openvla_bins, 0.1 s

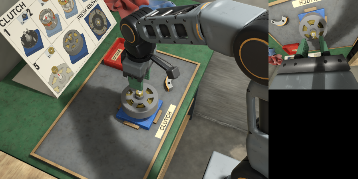R 15 -27 867, 1 62 78, -44 71 -56, 34. Base. Camera 822, -2 -63 -78

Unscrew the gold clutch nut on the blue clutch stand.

128 130 130 128 128 128 94 128 128 128
